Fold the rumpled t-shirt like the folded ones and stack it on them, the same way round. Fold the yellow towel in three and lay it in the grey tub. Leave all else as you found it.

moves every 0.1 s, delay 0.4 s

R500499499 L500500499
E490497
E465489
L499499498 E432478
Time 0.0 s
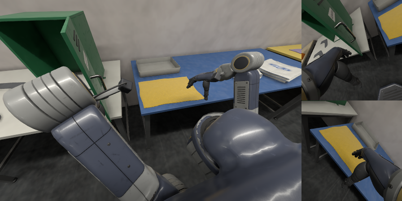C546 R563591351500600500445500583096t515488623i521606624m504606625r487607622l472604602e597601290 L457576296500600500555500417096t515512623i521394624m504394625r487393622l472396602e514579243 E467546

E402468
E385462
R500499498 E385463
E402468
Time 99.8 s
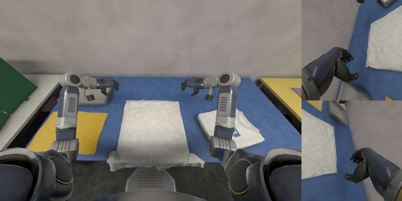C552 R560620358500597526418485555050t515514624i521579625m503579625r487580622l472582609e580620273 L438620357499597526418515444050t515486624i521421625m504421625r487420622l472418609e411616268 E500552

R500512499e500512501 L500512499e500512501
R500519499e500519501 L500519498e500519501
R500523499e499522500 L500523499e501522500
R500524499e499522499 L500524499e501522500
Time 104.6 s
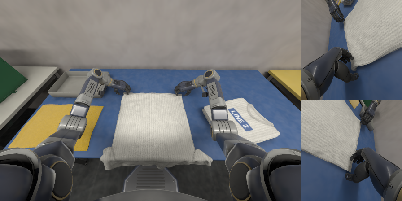C552 R559646372499598520400497508050t515514624i521579625m503579625r487580622l472582609e581608289 L448646375500598521400502492050t515486624i521421625m504421625r487420622l472418609e417603290 E500552

hold
hold
hold
hold
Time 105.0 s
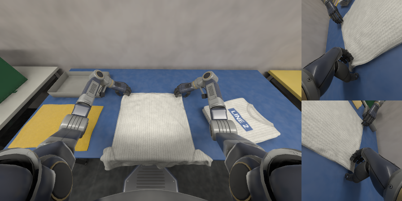C552 R559649372500598520400498508050t515514624i521579625m503579625r487580622l472582609e580609289 L448649375500598521400502491050t515486624i521421625m504421625r487420622l472418609e418604290 E500552

hold
hold
R500499498
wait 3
L500500499
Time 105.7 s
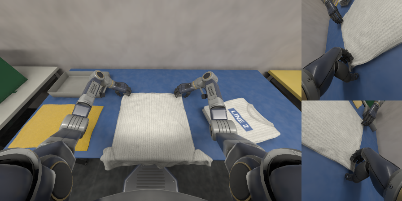C552 R559648372500598520400498508050t515514624i521579625m503579625r487580622l472582609e580609288 L448649375500598521400502491050t515486624i521421625m504421625r487420622l472418609e418604289 E500552

R500501500 L500501499
R500502500
R499502500 L500500499
R499502499 L500501499
R500503499
Ri500501500 L500501499
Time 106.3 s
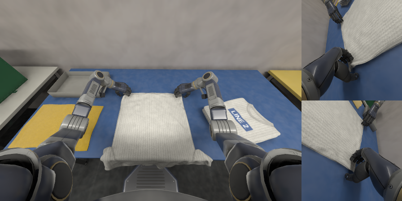C552 R559649373500598520400498508050t515514624i521579625m503579625r487580622l472582609e580609289 L448649375500598521400502491050t515486624i521421625m504421625r487420622l472418609e418604290 E500552

hold
L500502500i500500501
Ri500501500
R500503500
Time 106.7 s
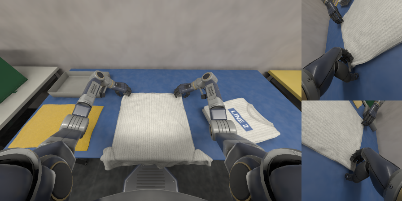C552 R559650373499598521400497508049t515515624i521579625m503579625r487580622l472582609e580609289 L448649375500598521400502491050t515486624i521421625m504421625r487420622l472418609e418604290 E500552

L500502499i501499500
hold
L500502499499500501500
Ri500501501
Rt500499500 L500502499
Li500498500
Rt500504500i500498500m501499500r500494500l500494500 Lt500495500i500502500m500501500r500506500l500506500
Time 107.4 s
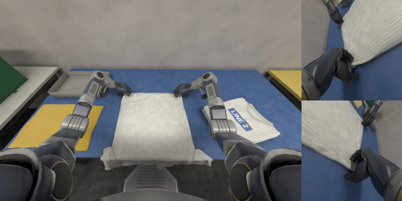C552 R559650373499598521400498508050t515515624i521579625m503579625r487580622l472582609e580608290 L448649376501598521400502491050t515486624i521421625m504421625r487420622l472418609e418604291 E500552

Rt501518497i500491498m501495499 Lt501481497i500509499m501504499
Rt502533492i500483497m501491498 Lt500493499i500503500m500502500
Rt503537487i500479495m500488497r500496500l500496500 Lt501481495i500512498m500507499r500504500l500503500
Rt502520494i500486498m500491499r500494500l500494500 L499503499t500505502i500499501m500501501r500501500l500501500
R500502498t500501501i500495500r500492500l500492500 Lt500494500i500505500m500502500r500502500l500502500
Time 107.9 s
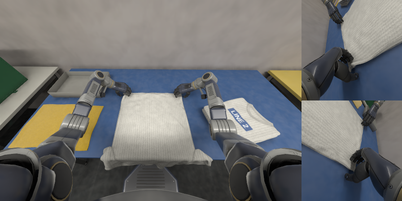C552 R559649373499598521400497508048t515516624i521578626m504579625r487577622l472579609e580608290 L448649376500598521400502492047t515483624i521422625m504421625r487423622l472422609e418604291 E500552

Rt499491505i500499501m500498501r500492500l500492500 L499502498t501487497i500509499m500504500r500503500l500503500
R500503499t499490505m500498501r500494500l500494500 Lt501485496r500504500l500504500
Rt499491504i500501501r500495500l500495500 Lt500494498i500506499r500504500l500504500
R501503499t499493503 Lt500503502i500502500m500502500r500505500l501505500
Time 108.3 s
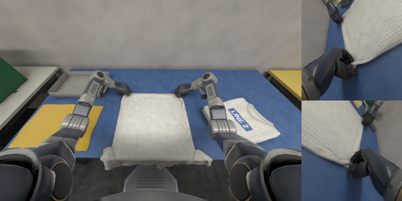C552 R558650373499598521400497508002t517547617i521562623m504566623r487569622l473571609e580609289 L449649376500598521400502492031t515472624i521428625m504426625r487428622l472425609e418604291 E500552

Rt499494502i500502502m500500501r500499500l500499500 Lt499506502r500503500l501503500
Rt500493502i500505502m500503501r500504500l500504500 L499503500t499509503i500499501r500499500l501500500
Rt500490502i500507502m500505501r500508500l500508500 Lt499512502i500497501m500499501r500496500l500496500
Rt500491501i500508501r500508500l500508500 Lt500512502i500496501r500496500
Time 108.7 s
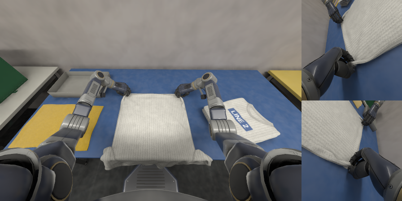C552 R558650373499598521400497508012t516536622i521561624m504565624r487562622l473564609e580609289 L449649375500598521400502492013t516461621i521434624m504430624r487433622l472430609e419604291 E500552

Rt500492501i501508501 Lt500508501i500495501
R500504499t500493500i501508501 L499503499
Rt500494500 Li501495501
Rt500495500i501506501 Li501495501
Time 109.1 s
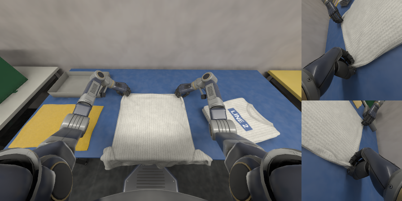C552 R558650374499598521400497508022t515529624i520564625m504568625r487567622l473569609e580608290 L449649376500598521400502492024t515471624i521434625m504430625r487431622l473430609e419603291 E500552

Rt501507499i501500500m500498499r500494500l500494500 Lt500495499i500499500m500501499r500506500l500505500
Rt502524494i500491498m500494498 Lt501482496i500507499m500505499
Rt504539485i499482494m500490496 Lt500496499i500501500m500501499r500504500
R500503499t505539481i499478493m500489496 Lt502483495i500509498m500505499r500502500l500502500
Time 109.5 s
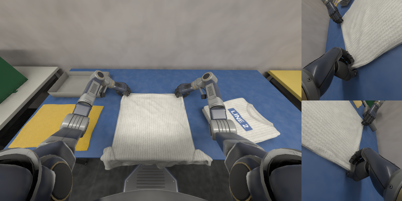C552 R559650373499598521400497508032t515522624i521569625m504570626r487570622l473572609e580608290 L448649376500598521400502492031t515476624i521432625m504430625r487430622l473428609e419603291 E500552

Rt503520490i500486496m500492498r500497500l500498500 Lt502479492i500513496m500508498r500502500l500503500
R500502499t501510497i500490498m500495500l500497500 Lt502481493i500512497m500507498
R500503499t501510496i500488497m500495499r500496500l500496500 Lt503479489i499516495m501509497r500503500l500503500
Rt501507497i499490497m500495499r500496500l500496500 Lt502483491r500503500l500503500
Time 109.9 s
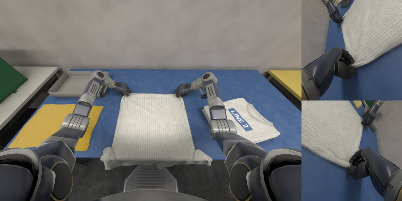C552 R558650373499598520400497508000t516547617i520561623m504562623r487564622l473566609e580609289 L449649376501598521400502492017t515466622i521434624m504433624r487435622l472433609e419604291 E500552

Rt502515493i499485495m500492498r500496500l500496500 Lt503478488i499518494m500508498r500503500l500503500
Rt502514494i499486496 Lt504476486i500520492m500508497r500503500l500503500
Rt503523487i499481492m501490496l500498500 Lt504475485i500521492m500509497r500503500l500503500
Rt504526484i500479491m501489495r500498500l500498500 Li500523491m501510496r500503500l500503500
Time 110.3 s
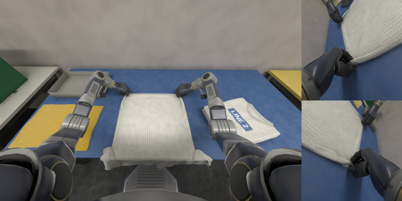C552 R558650373499598521400497508000t517547619i521561624m504561624r487561622l473563609e580609289 L449650376500598521400502492000t517453618i520439624m504440623r487438622l472436609e419604291 E500552

R500503499t504527483i500478490m501489495 Lt504475484r500503500
Rm500488495 Lt504474483i499524490m500510496l500502500
Ri496478490r500498500l500499500 Lm500511496r500502500l500502500
Rl500499500 Lt504474484
